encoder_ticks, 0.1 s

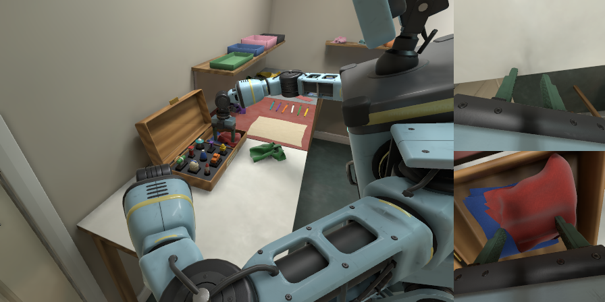R joints 105 34 -100 57 93 -76 113, 616 -329 807, -6 0 -100, -100 1 6, 84. L joints 101 51 -89 97 80 -82 -65, 514 296 847, 0 1 -100, -93 36 0, 40. Torso joints 424. Base. Camera 245 573 1374, 31 -78 -55, -92 -38 3
3244,2438,913,2691,3109,1183,3332,84,3203,2632,1035,3152,2963,1115,1312,40,424,0,0,2048

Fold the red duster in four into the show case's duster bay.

3244,2439,914,2692,3112,1180,3331,86,3203,2632,1034,3152,2963,1115,1312,40,424,0,0,2048
